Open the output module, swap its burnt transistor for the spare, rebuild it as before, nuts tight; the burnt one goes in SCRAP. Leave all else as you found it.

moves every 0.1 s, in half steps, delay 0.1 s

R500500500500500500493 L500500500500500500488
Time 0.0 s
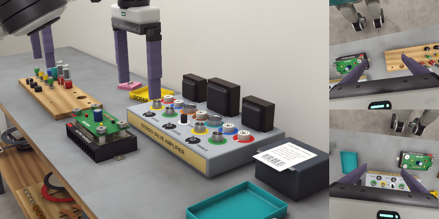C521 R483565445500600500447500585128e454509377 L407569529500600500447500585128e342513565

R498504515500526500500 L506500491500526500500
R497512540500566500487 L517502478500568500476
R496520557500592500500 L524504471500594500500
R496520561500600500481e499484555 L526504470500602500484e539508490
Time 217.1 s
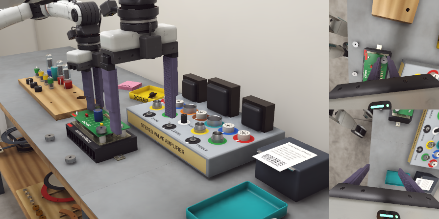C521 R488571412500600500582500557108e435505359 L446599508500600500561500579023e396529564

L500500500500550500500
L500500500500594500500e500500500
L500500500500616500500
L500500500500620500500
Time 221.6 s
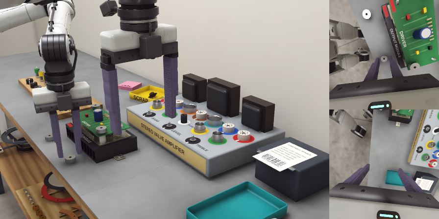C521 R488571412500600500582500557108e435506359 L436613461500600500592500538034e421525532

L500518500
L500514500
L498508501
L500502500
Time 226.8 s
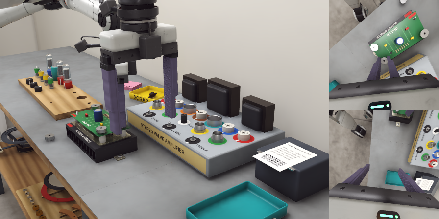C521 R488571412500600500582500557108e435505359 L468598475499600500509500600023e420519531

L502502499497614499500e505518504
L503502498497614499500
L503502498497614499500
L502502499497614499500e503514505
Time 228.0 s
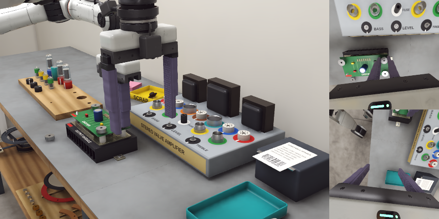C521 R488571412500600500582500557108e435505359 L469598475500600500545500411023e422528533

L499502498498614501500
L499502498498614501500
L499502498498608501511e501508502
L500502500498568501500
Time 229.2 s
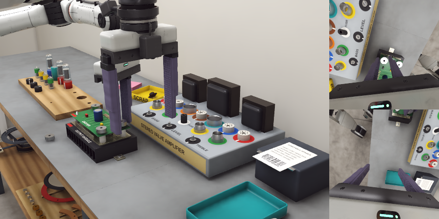C521 R488571412500600500582500557108e435505359 L469598475500600500467500406034e422530533

L500500500500382500500
L500500500500380500500e499488498
L500500500501380502500
L499500498501382502500e498486497
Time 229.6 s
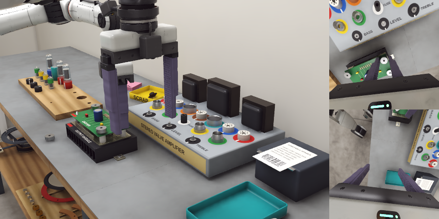C521 R488571412500600500582500557108e435505359 L469598475500600500553500415034e422528533

L499500498500382500500
L500500500502382499500e498486497
L501500502501382502500
L500500500500382500500e498486497
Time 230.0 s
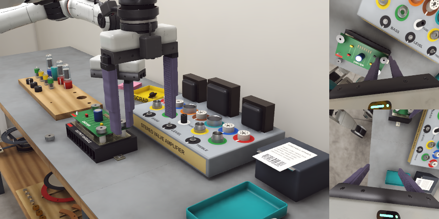C521 R488571412500600500582500557108e435505359 L469598475500600500599500487034e421525533

L500500500500382500500
L500498500500382500500e497482495
L500500500501382502500
L500500500501382502500e497482492
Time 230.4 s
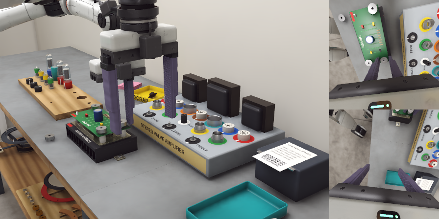C521 R488571412500600500582500557108e435505359 L469598475499600500564500577034e421522532

L500500500500382500500
L500500500500382500500e496478493
L498500501500382500500
L500500500500382500500
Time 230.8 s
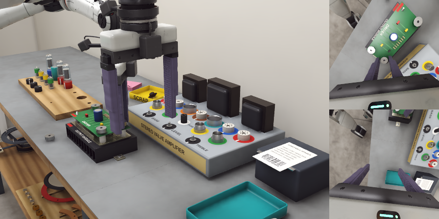C521 R488571412500600500582500557108e435505359 L469598475500600500492500600034e420517530

L500500500501382502500e496482490
L500500500501382502500
L500498500500382500500e495478489
L500500500500380500500
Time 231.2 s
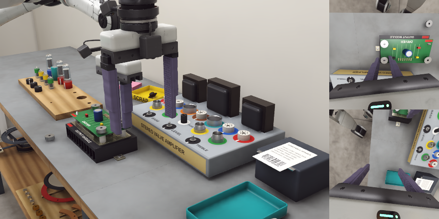C521 R488571412500600500582500557108e435505359 L469598475499600500417499556034e419513528

L500500500500382500500e493476485
L500500500500382500500
L500498500502390499466
L499500498500432500500
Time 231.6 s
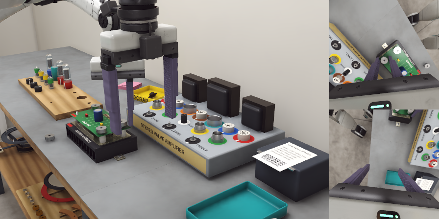C521 R488571412500600500582500557108e435506359 L469598475499600500404499471034e417508525

L500502500500476500500
hold
L500500500
hold
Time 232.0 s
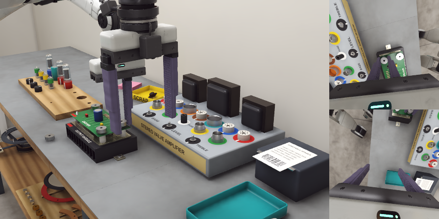C521 R488571412500600500582500557108e435506359 L469598475500600500412499453024e417508525

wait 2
L500500500500550500500e502506503
L500500500500598500500
L500500500500616500500e507522515
L500500500500618500500
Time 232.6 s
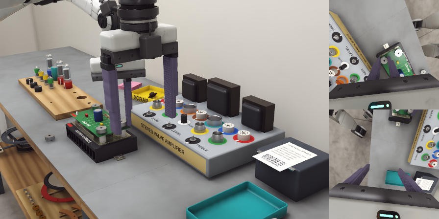C521 R488571412500600500582500557108e435505359 L469598475499600500400499498024e418511527

L500500500500618500500e506522513
L500500500498618501500
L502500499498618501500e504520510
L502500499498618501500
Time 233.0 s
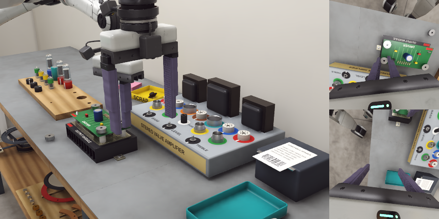C521 R488571412500600500582500557108e435505359 L469598475499600500435499576024e420516529

L502500499499618498500e504518510
L502500499497618499500
L502500499498618501500e503516505
L502500499497618499500
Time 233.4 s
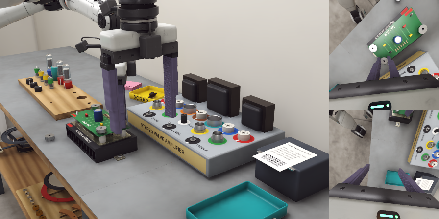C521 R488571412500600500582500557108e435505359 L468598475499600500519500598024e420520531

L502500499497618499500
L502500499497620499500e503516505
L502500499497618499500
L502500499497618499500e501514506
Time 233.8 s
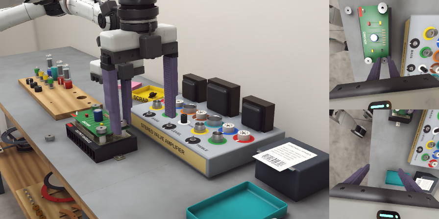C521 R488571412500600500582500557108e435505359 L469598475499600500588500547024e421524532

L501500497497618499500
L501500497498618501500e500512504
L501500497498618501500
L501500497498620501500
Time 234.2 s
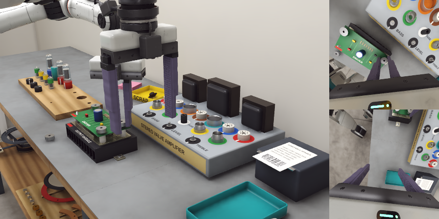C521 R488571412500600500582500557108e435505359 L469598475500600500592501462024e421527533

L501500497498620501500e501510502
L499500498498618501500
L499500498499618498500
L499500498497618499500e501508502
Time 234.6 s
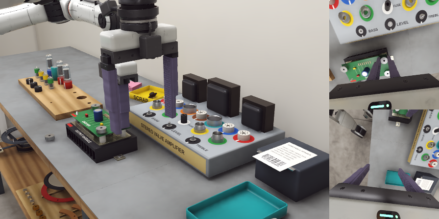C521 R488571412500600500582500557108e435505359 L469598475499600500528500404024e422530533

L499500498498618501500
L499500498498610501510
L500500500498570501500
hold
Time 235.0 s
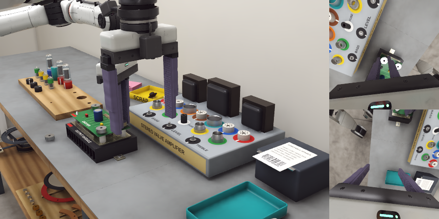C521 R488571412500600500582500557108e435505359 L469598475499600500449500414026e422531533

L500500500500504500500
L500500500500492500500
L500500500500450500500e497490502
L500500500500406500500
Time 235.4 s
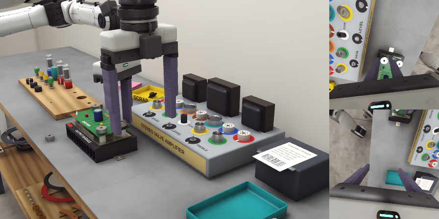C521 R488571412500600500582500557108e435505359 L469598475499600500451500413034e422531533

L500500500500386500500e499488498
L500500500500382500500
L500500500500382500500e499488498
L500500500500382500500
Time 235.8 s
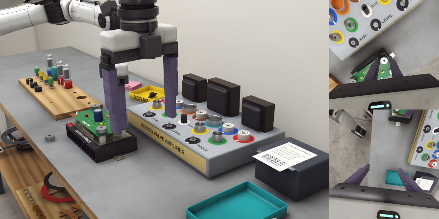C521 R488571412500600500582500557108e435505359 L469598475499600500532500405034e422528533

L500500500501380502500
L500500500501380502500e498486497
L500500500502382499500
L500500500502382499500e498484497
